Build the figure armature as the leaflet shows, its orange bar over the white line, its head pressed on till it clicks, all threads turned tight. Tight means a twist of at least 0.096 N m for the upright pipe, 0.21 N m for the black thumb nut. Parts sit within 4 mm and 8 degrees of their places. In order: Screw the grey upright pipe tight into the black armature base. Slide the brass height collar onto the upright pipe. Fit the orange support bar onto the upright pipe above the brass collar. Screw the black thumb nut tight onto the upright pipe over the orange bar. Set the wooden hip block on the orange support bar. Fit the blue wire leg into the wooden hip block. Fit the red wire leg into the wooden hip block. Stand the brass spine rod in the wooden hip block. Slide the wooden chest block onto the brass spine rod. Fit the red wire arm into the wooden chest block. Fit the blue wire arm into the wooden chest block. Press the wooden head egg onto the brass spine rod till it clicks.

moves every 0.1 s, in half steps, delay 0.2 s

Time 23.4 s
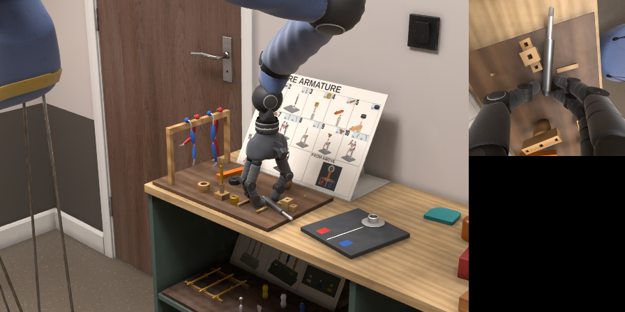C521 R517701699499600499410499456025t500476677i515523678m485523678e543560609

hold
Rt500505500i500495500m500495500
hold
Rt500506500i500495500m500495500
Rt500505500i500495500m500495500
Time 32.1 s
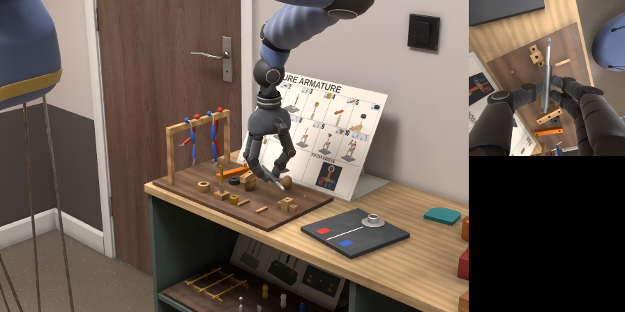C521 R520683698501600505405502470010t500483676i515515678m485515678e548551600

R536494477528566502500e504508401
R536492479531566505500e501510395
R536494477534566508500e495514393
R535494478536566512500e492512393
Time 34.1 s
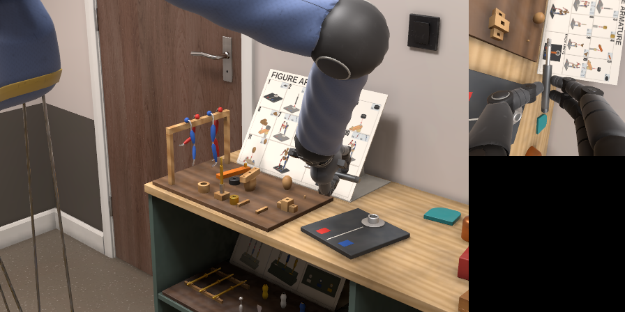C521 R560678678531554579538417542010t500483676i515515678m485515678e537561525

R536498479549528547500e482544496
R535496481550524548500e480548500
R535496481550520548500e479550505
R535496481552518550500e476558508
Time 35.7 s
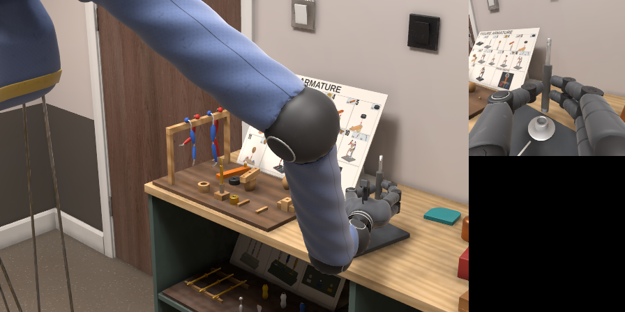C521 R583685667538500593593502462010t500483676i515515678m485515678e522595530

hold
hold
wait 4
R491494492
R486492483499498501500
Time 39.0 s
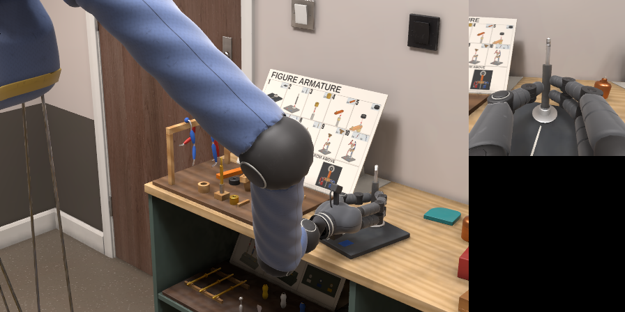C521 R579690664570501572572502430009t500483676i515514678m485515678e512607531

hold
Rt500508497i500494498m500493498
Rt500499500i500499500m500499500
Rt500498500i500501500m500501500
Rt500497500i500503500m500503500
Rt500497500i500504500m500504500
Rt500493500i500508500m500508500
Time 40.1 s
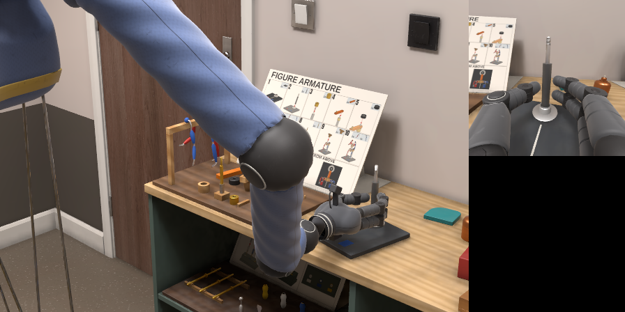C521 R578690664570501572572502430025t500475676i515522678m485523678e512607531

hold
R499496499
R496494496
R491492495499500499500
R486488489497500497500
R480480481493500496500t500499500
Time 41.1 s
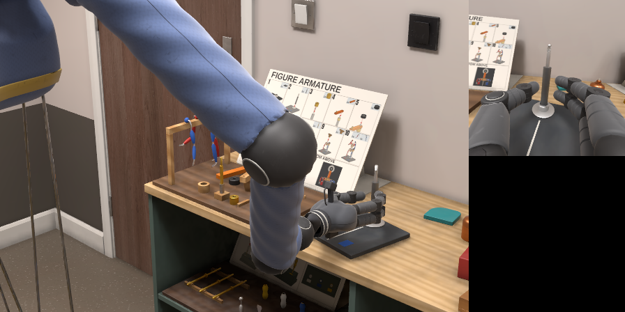C521 R575687660570503571571495430028t500474676i515524678m485524678e513603526

R499440501441492463500
R501440504436488460500
R500446506436486460500
R501448504437484462500e535420484
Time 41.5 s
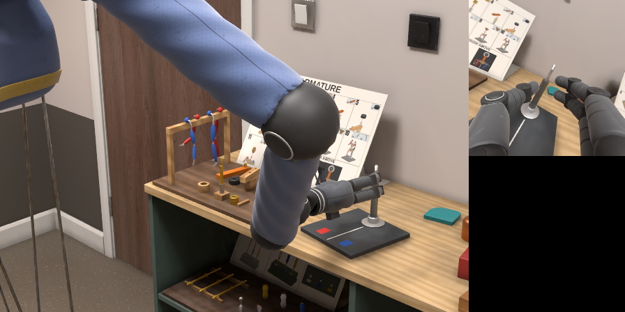C521 R573676658570513571568456441028t500474676i515524678m485524678e521589520

R501450504438482463500e532422487
R501454504438480463500e527426484
R500462506438478463500e521434484
R501468504438474463500e520438488
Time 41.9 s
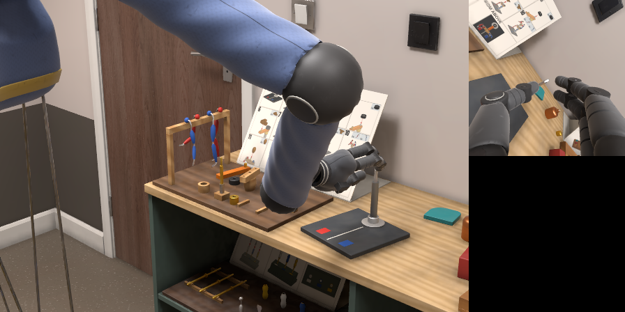C521 R574665659567527569552416482028t500474676i515525678m485524678e529569516

R501472504438472463500e518440490
R500474503440470464500
R501474504440468464500
R501478504441468466500
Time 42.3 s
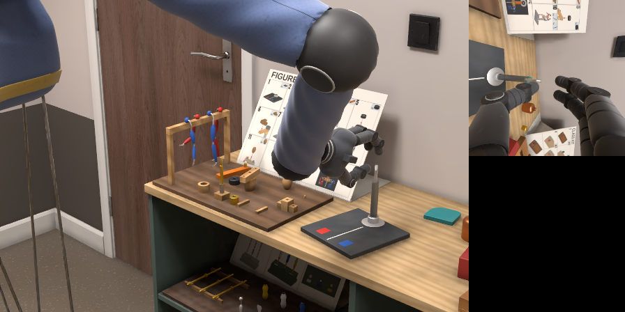C521 R575660660564539566526408530028t500474676i515525678m485524678e533558514

R500482506441466469500
R500484506441462469500
R501486504443460470500
R501492504446458470500
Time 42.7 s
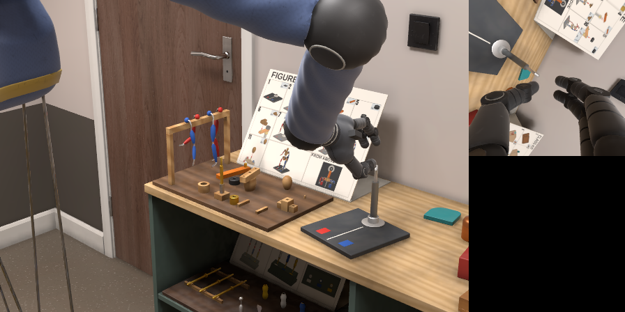C521 R575657661561550562497423564028t500474676i515525678m485524678e534552513

R501494504446456470500
R501494504444456471500
R501494504447454474500e512482517
R500494506449452476500
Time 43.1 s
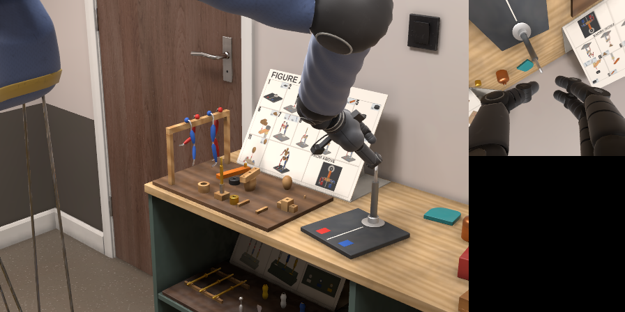C521 R576656662555560558460459582028t500474676i515525678m485524678e536547514

R500494503460462481500
R499494501479480491500
hold
hold
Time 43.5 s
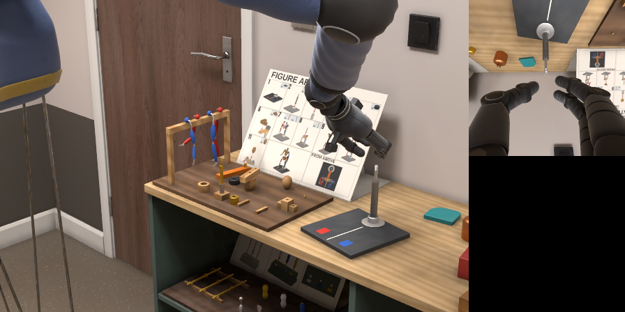C521 R576656662549570552430496572028t500474676i515525678m485524678e538544517

hold
R499496504481480490500
R500496506461458480500
R502494507453446477500
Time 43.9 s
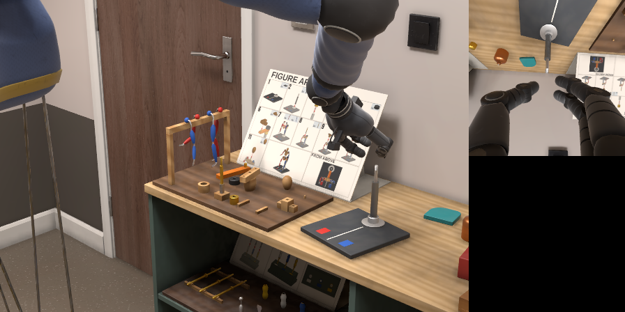C521 R576656662549571551429499570028t500474676i515525678m485524678e538544517

R500496506453444480500
R501494504454442481500
R501494504456440483500
R500494506459440482500e515496539
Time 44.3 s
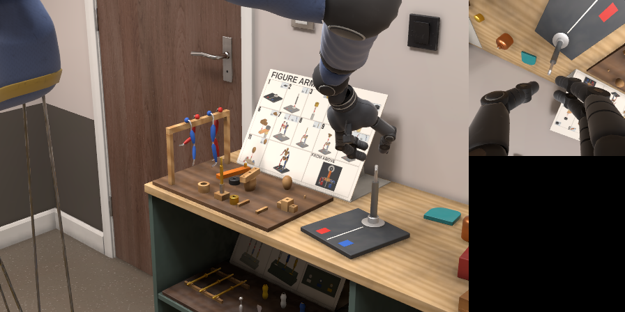C521 R577656663543578545411527537028t500474676i515525678m485524678e540544521

R500496506459438482500
R502494507459438485500
R503496506460438487500
R502496507463436489500
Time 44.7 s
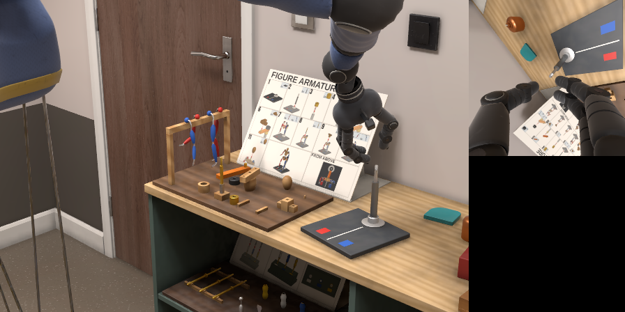C521 R577656664535586538411543486028t500474676i515525678m485524678e543543528

R501496504464434491500
R500494506466432492500
R500496506467432494500
R502496507469432495500
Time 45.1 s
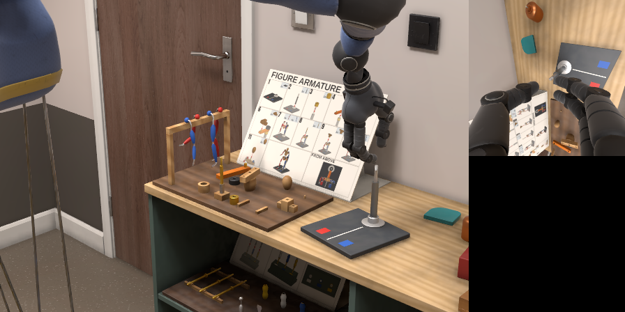C521 R578656665527592529433539437028t500474676i515525678m485524678e546543536

R502496507470432496500e514492552
R501496504472430498500
R501494504475428501500
R500496506476428502500
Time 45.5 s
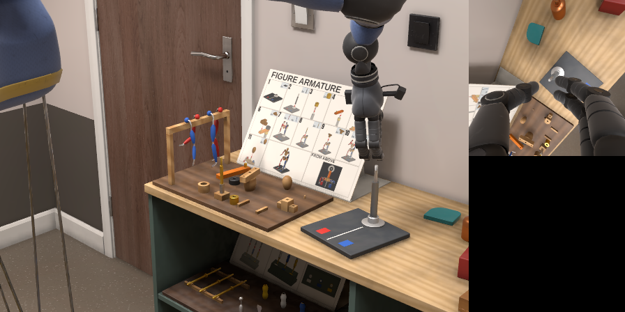C521 R579656666518596519475524406028t500474676i515525678m485524678e548542546

R502494507477428503500
R500496506479428505500
R501498504480428506500
R500504503483434506500
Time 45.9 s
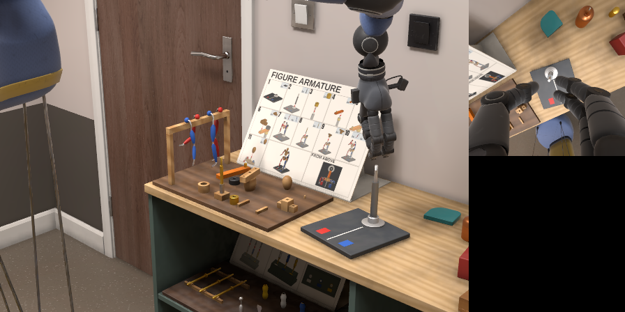C521 R579656667509599510526508404028t500474676i515525678m485524678e551541556

R501508504487444507500e507484554
R499516501492458506500e507480548
R500516503494472503500e504490537
R497516500496486501500
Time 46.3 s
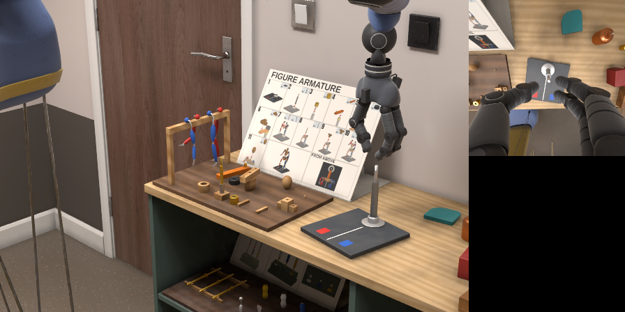C521 R580658668500600501570500429028t500474676i515525678m485524678e552538568

R497512500
R499506499500500500500
hold
hold
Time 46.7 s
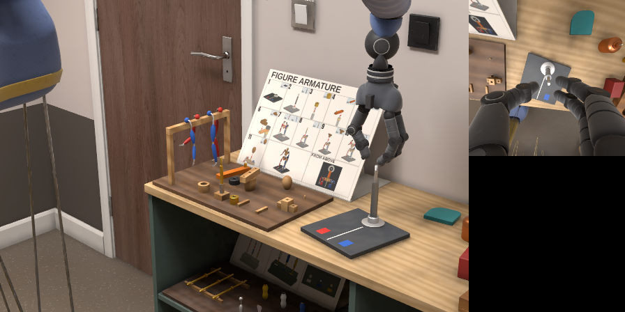C521 R580661668499600499577500436028t500474676i515525678m485524678e552538571

R494496500
hold
hold
hold
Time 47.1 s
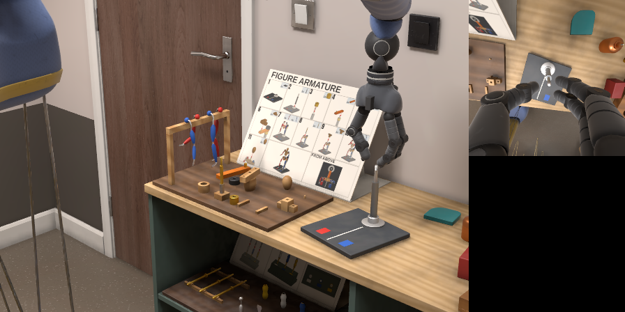C521 R580662668499600499577500436028t500474676i515525678m485524678e552538571

R496518499501500499500t500504500i500495500m500496500
R494540497
R493554496501500499500t500504500i500496500
R496552499t500504499i500496499m500496499
R497550497t500501500i500499500m500499500
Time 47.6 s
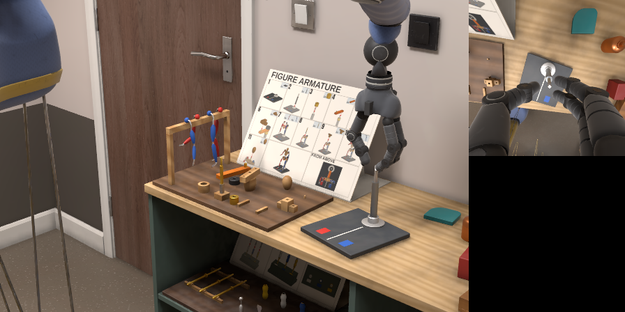C521 R580666667499600499577500436023t500476676i515522678m485522678e552540571

R497542500
R497528500i500501500
R497514500i500501500
R499502499
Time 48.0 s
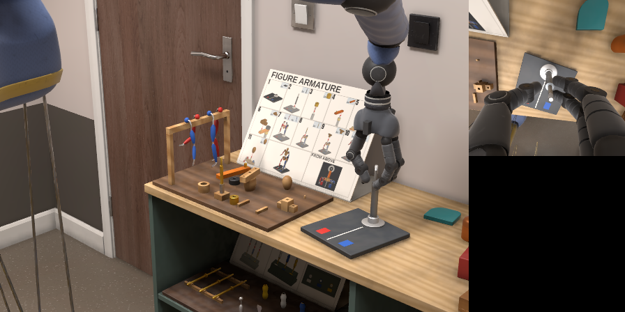C521 R580677667499600500577500436018t500479676i515519678m485520678e551545573

R496498499
hold
R497496500
hold
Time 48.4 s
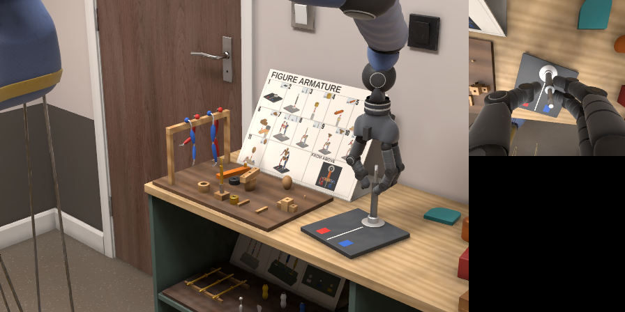C521 R580680667500600500577500436019t500478676i515520678m485520678e551546573

hold
Rt500504500i500495500m500495500
R497496500500506500500
R497496500500528500500t500504500m500495500
R497496500501554499500t500504500i500495500m500495500
R497498500501578499500t500504501i500501500m500495500
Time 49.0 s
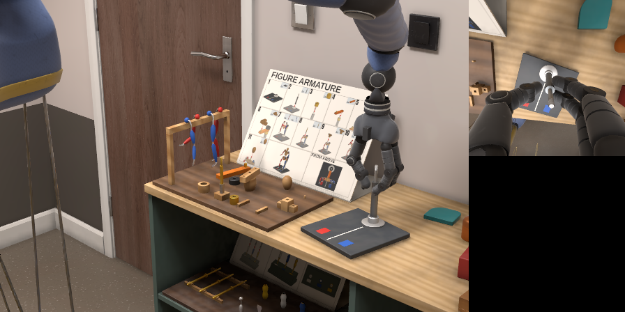C521 R580679667500600500576500435013t500481676i515517678m485517678e551546573

R499498499500592500500t500504501i500501500m500494500
R500496500500600500500t500504500m500494500
R500496500500602500500t500502499i500497499m500499499
R500496500500602500500t500504497i500494498m500498498e494518503
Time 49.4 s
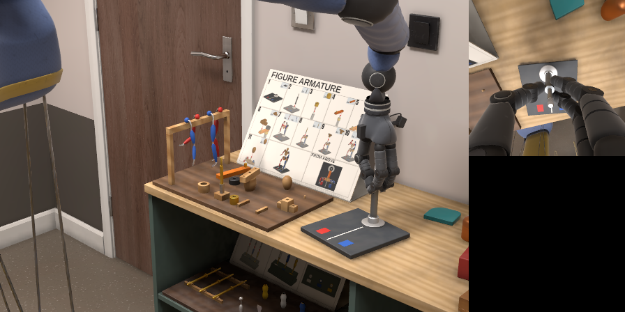C521 R580679668500600500525500403006t500485677i515517678m485511679e550551572

R500498497500602500500t500507496i500491497m500496497
R500498497500602500500t500509496
R500496497501602499500
R499496496501602499500i500494498
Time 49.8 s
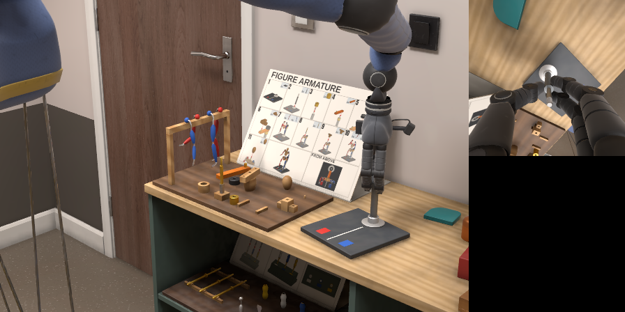C521 R581680668500600500454500411003t500485676i515515678m485507676e549554572

R497496494500602500500m500499500
R497496494500600500500e496516504
R496496493500600500500
R494496494500602500500
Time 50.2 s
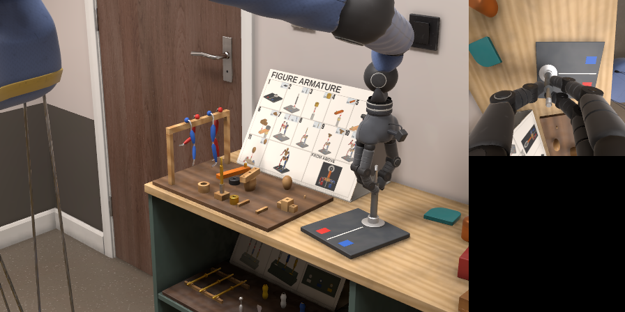C521 R581680668500600500409500458003t500485677i515514678m485506676e548557570

R493496493501602501500
R493496493501602501500t500510496
R491496495500602500500
R490498496500602500500
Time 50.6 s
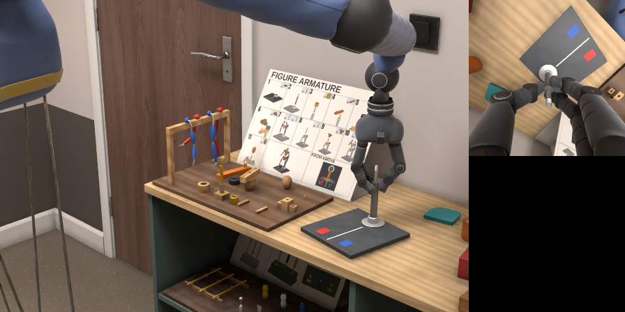C521 R582680667500600500404500529002t500485677i515513677m485506676e547560569

R489496497500600500500
R489496497501600501500e494516503
R489498497501600501500e496516504
R487496499500602500500e493518504
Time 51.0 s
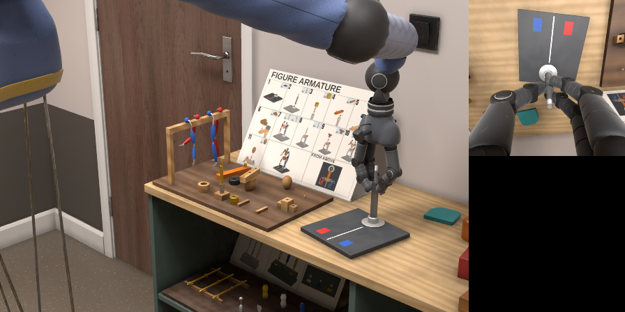C521 R582680666500600500449500586001t500486676i515513677m485506676e546565568

R487496502500602500500e492522506
R489496503501600501500e492522506
R489496503501600501500e492522506
R490498504501602501500t500507497m500497499e492522506
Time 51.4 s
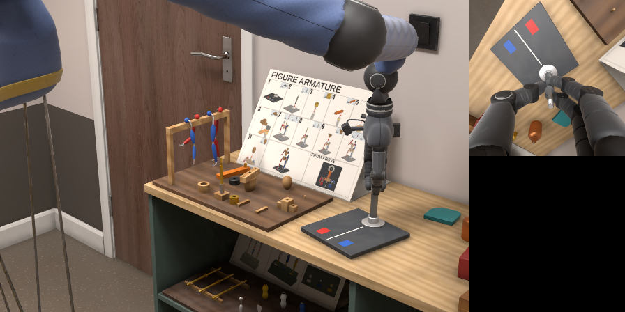C521 R581680666500600500520500598001t500487676i515514678m485507677e545567567

R492498506500602500500e492520509
R492496506500602500500
R493496507500600500500
R494496506503582500500
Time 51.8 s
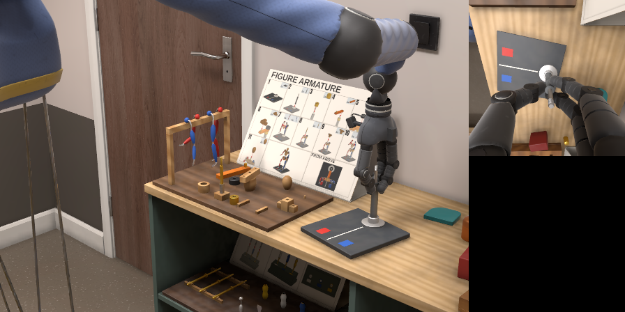C521 R580680666500600500581500559001t500487676i515514678m485507677e543571567

R494496503501544499500
R496496501500514500500t500508497i500493498m500496498
hold
hold
